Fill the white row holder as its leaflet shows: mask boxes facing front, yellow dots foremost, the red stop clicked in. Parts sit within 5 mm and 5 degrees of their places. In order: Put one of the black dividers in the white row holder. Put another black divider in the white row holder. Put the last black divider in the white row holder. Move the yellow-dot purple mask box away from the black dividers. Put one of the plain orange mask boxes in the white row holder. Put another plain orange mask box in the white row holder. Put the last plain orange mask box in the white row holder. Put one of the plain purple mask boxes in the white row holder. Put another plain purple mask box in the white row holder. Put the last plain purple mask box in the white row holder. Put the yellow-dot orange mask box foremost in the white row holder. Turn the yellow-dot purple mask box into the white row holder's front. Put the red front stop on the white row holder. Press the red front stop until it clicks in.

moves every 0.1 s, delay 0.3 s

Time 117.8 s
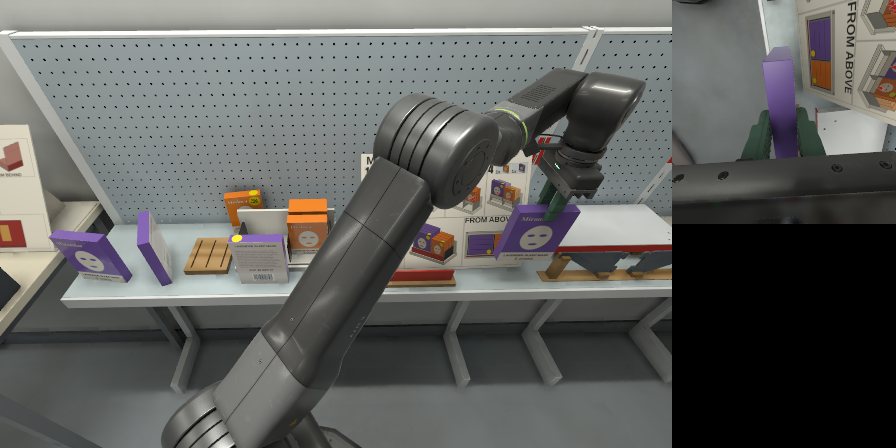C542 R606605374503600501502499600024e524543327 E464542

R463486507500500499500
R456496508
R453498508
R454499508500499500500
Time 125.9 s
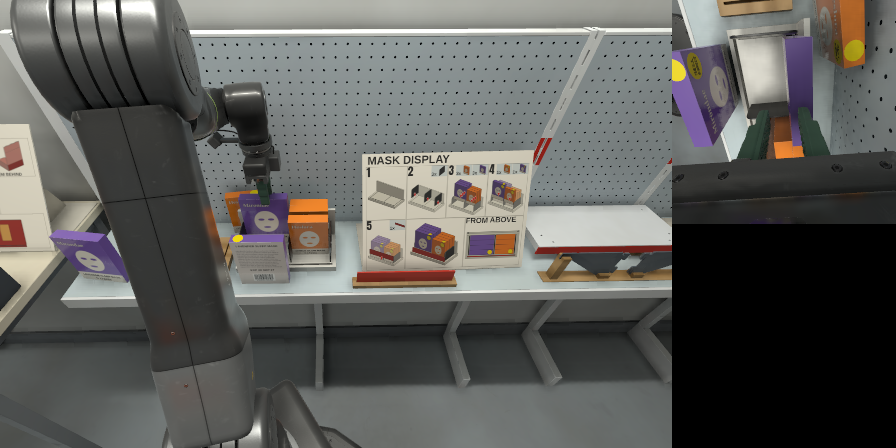C542 R458619402500600503498497600029e457518318 E464542

R535507471
R529520484499500500500
R519527494
R509524499499500499500
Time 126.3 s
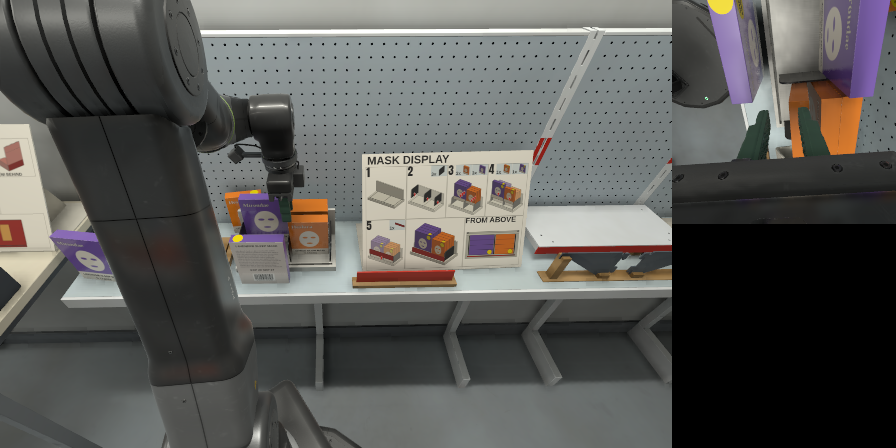C542 R473619386500600502498498600029e462513307 E464542

R502516501
R499507504
R499501507
R499499508
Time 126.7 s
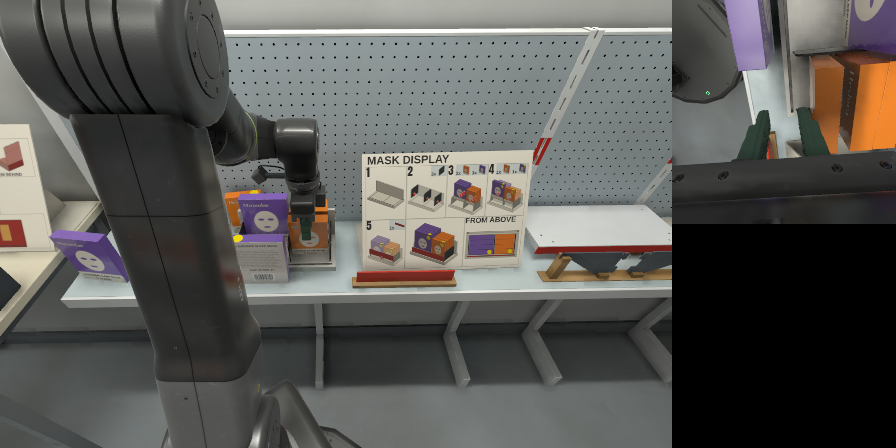C542 R482629382500600500498500600029e465514310 E464542

R499499507
R500499507
R500499506
hold
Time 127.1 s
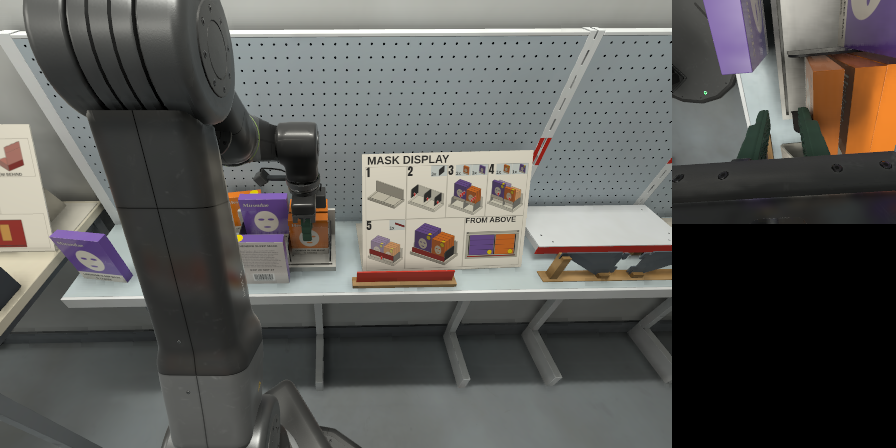C542 R482631385500600500498500600029e465516314 E464542

R499499498
R499497495
R500497494
R500498496
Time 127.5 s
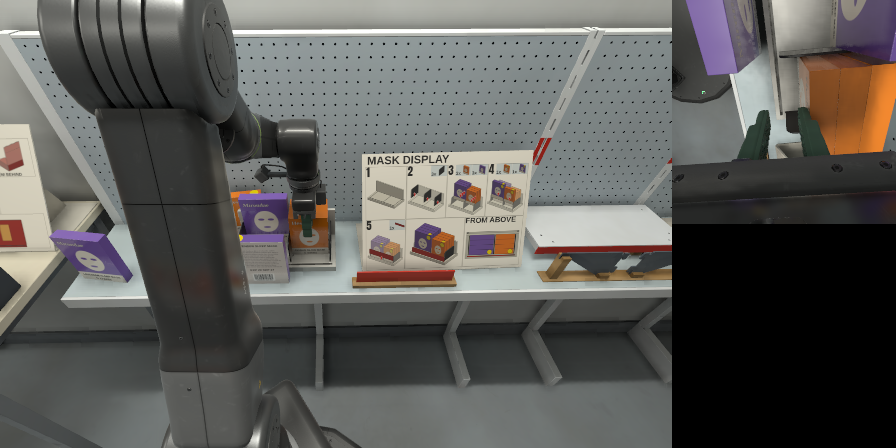C542 R482631387500600500498500600029e465516315 E464542

hold
hold
hold
hold
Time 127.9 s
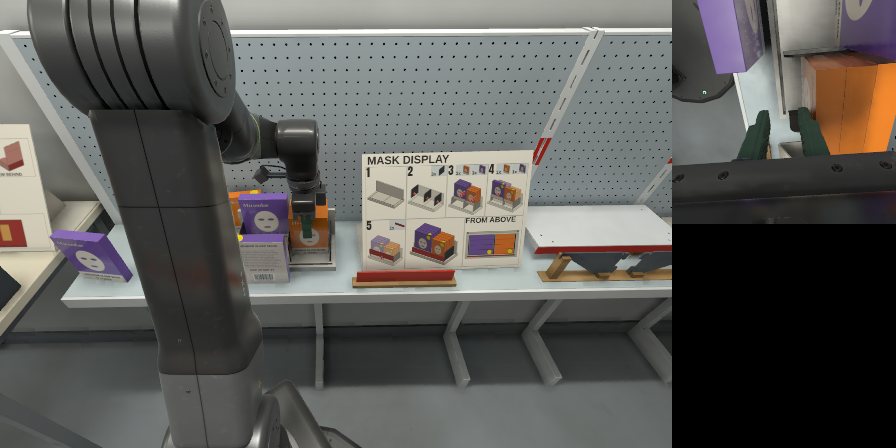C542 R482630386500600500498500600029e465516314 E464542

R500498499
R500489498
R497480497500501500500
R484477497500506500500
R469479499500511500500
R459485500500514500500
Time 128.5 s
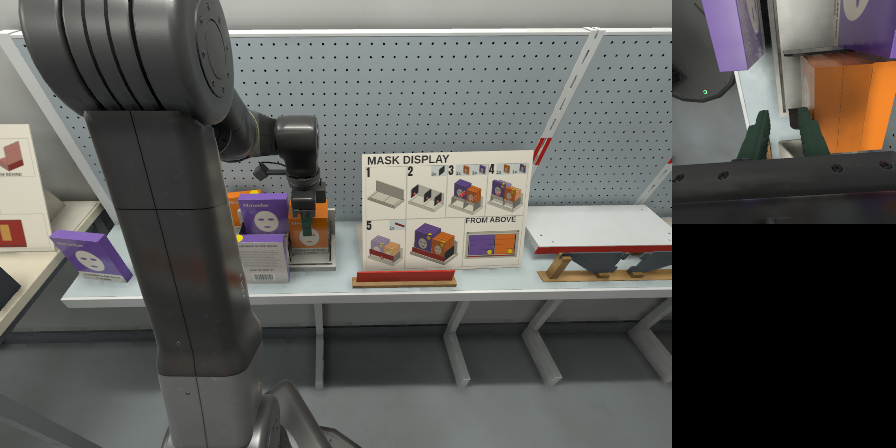C542 R482627386500600500499500600029e465515312 E464542

R454491499500516500500
R452495499500517500500
R451497499500517501500
R451499500500517501500
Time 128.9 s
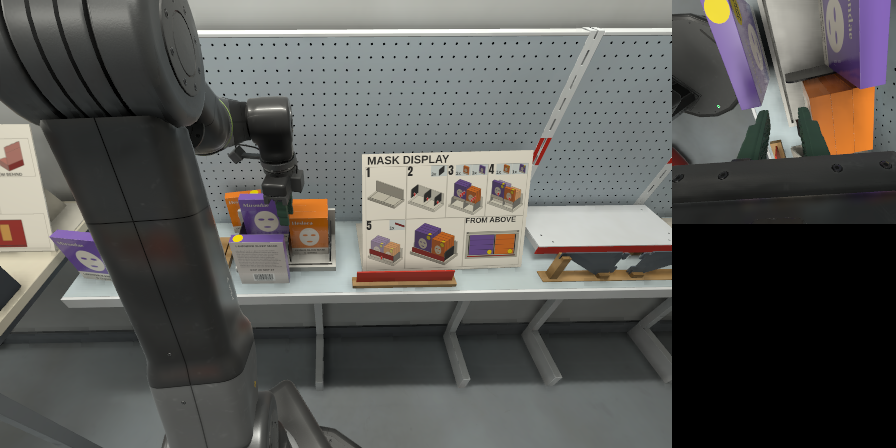C542 R469619386501600500516500599029e462513307 E464542

R452499500500518501500
R452499500500518501500
R452500499500517501500
R452500499500517500500
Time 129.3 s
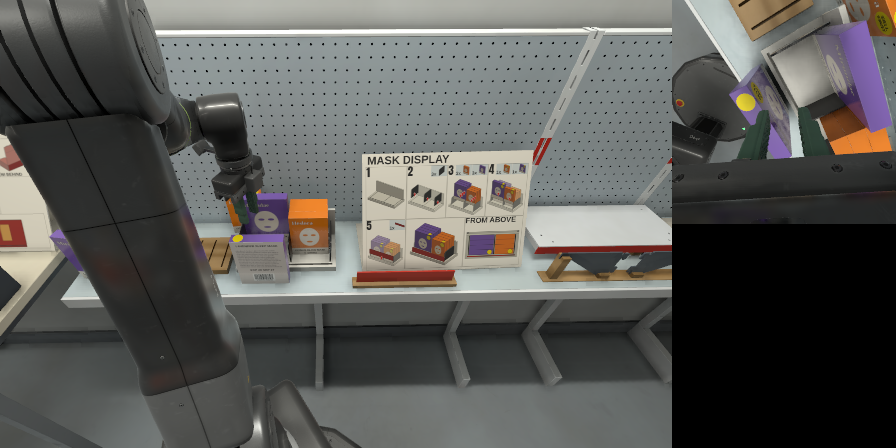C542 R447618386501600500541500591029e456513306 E464542

R452500499500517500500
R452500500500517501500
R452500500500517501500
R452499499500517501500
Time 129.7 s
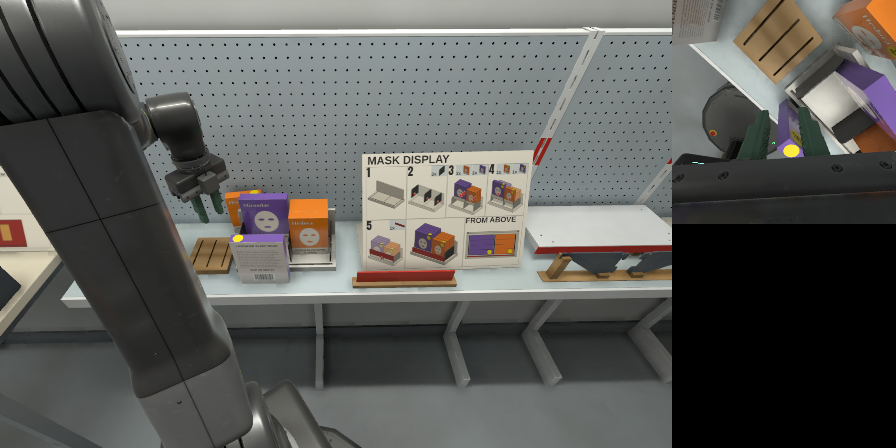C542 R427618386501600500563499578029e449515308 E464542

R452499499500517501500
R454499499500517501500
R457499499500516501500
R467500499500512500500
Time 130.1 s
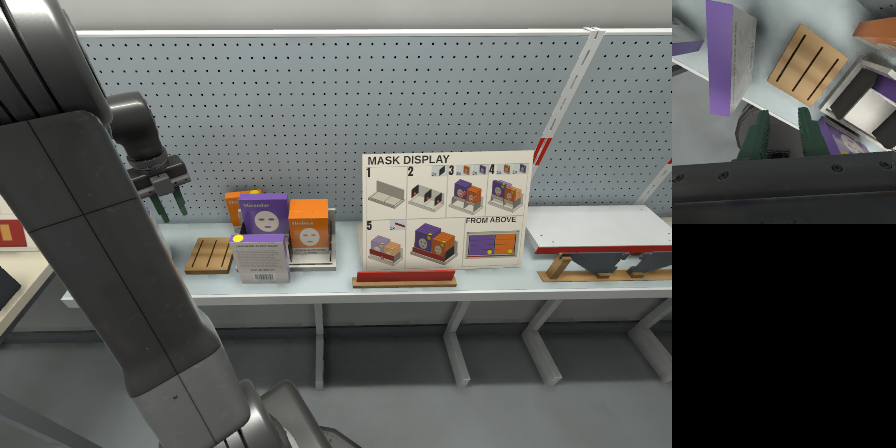C542 R405618386501600500581500559029e440517311 E464542

R477500500501508500500
R489499500501504501500
R498499499500501501500
hold
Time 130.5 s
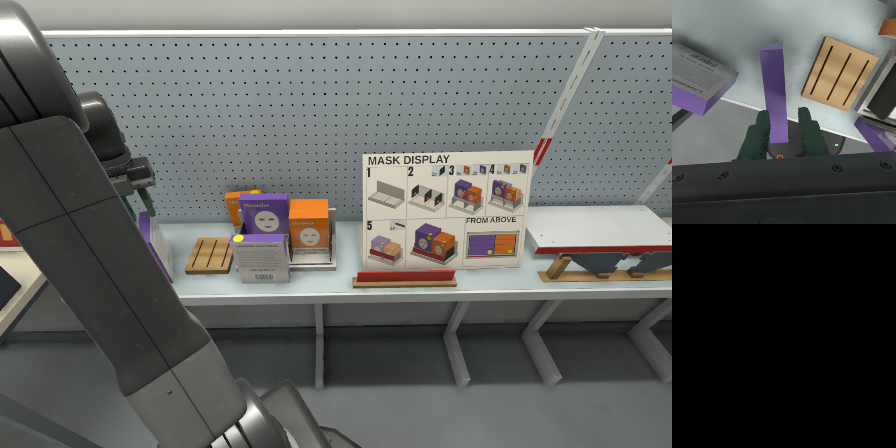C542 R389619386501600500591499541029e432521313 E464542

hold
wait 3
R501500500
hold
hold
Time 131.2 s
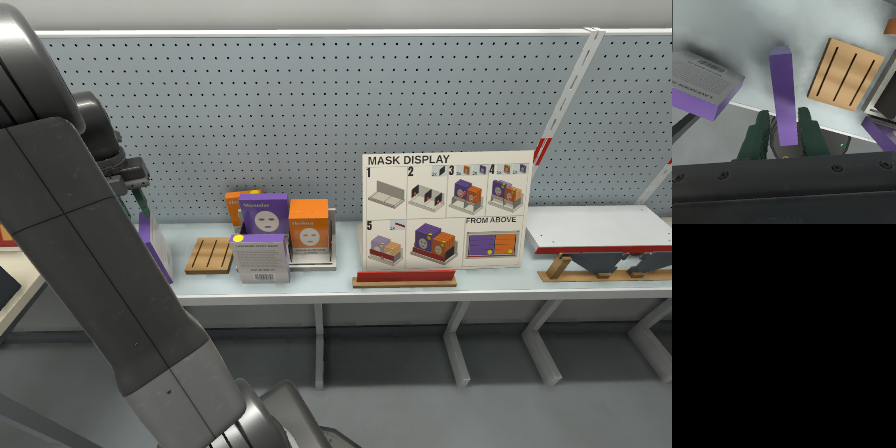C542 R387619387500600500592500539029e430522314 E464542

hold
R501503499500500500518
R501507499
R501510499
R501511499
R501513499
R501515500
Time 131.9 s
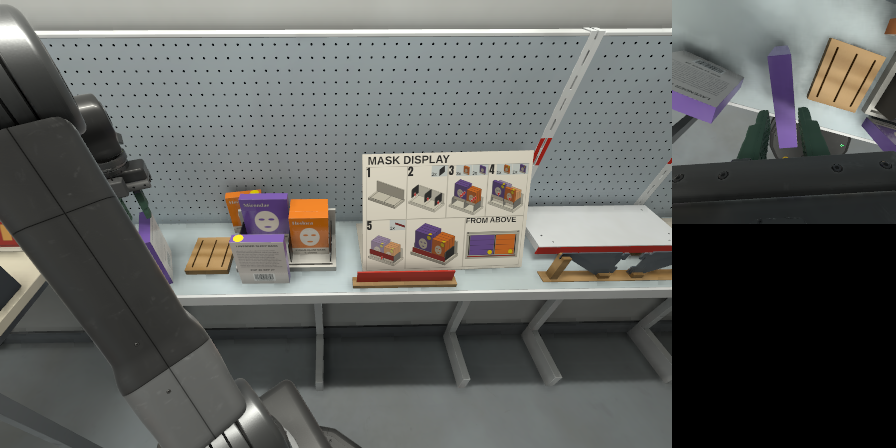C542 R387620387500600500592500539029e430522314 E464542

R501516500
R501515499
R501509499
hold
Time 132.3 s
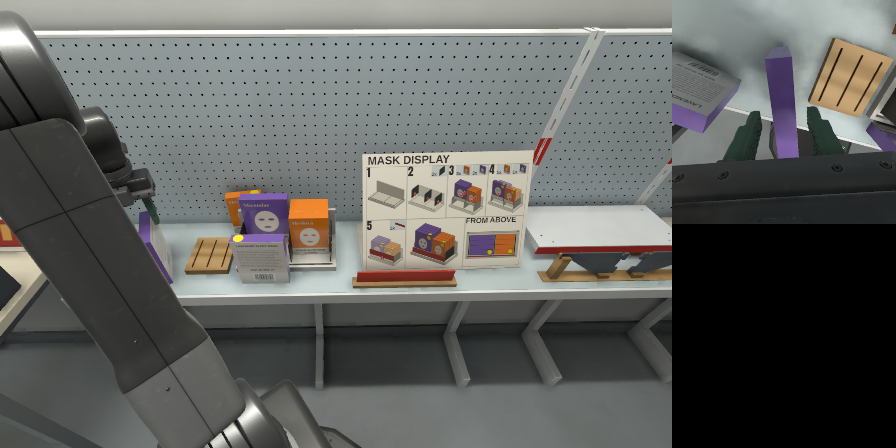C542 R387626387500600500592500539047e428523316 E464542

hold
R500499499500500500460
R500499499500500500460
R501499499500500500460
R501499499500500500461
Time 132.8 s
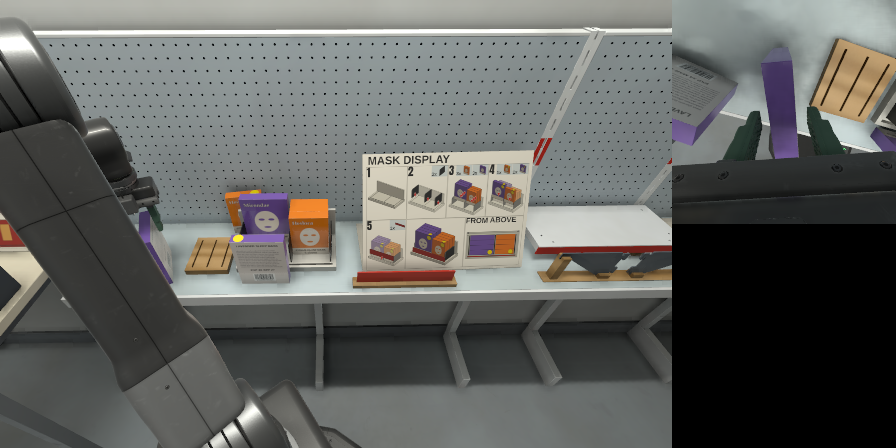C542 R387631387500600500592500539047e427525318 E464542

hold
hold
R501497500
R501488500501500500500
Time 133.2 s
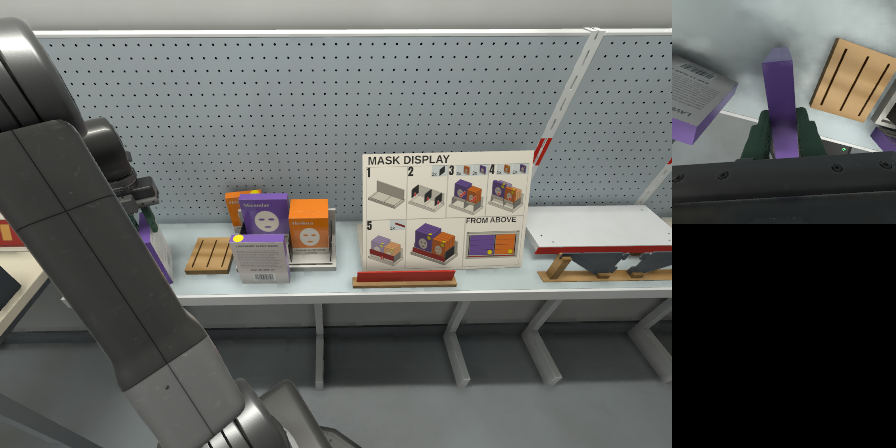C542 R387631386500600500592500539024e427525317 E464542

R503476500502499499500
R509464501502495498500
R518459503503491497500
R528463504503486497500
R536471505503482496500
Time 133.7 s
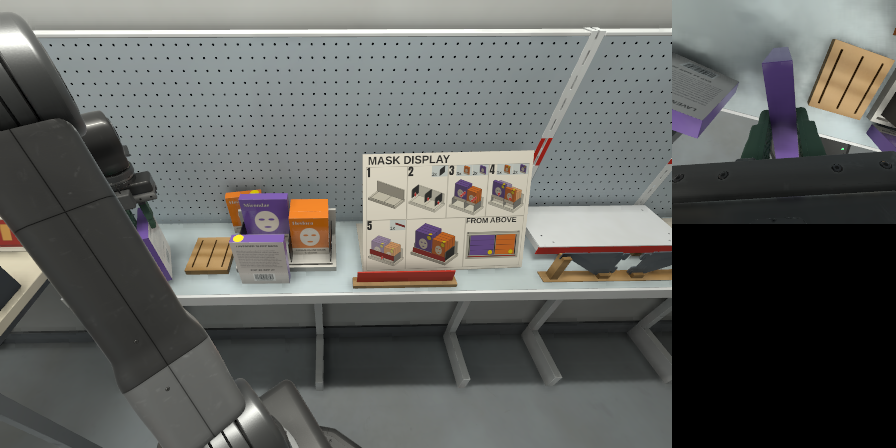C542 R388626387501600501592499539024e429523315 E464542

R540480506502479496500
R542486506501477496500
R544491506500477497500
R544495506500477497500
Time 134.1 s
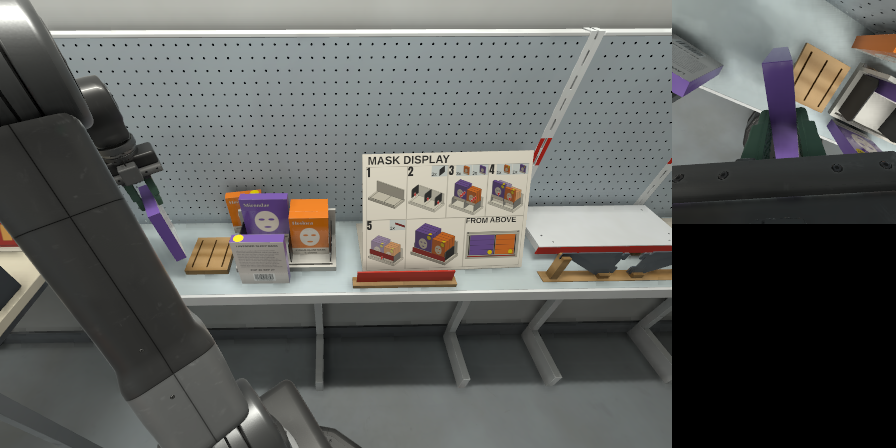C542 R399610389505600506582493557024e437518309 E464542

R544497506500477496500
R544498506500477496500
R544499506500477496500
R544499506499477496500
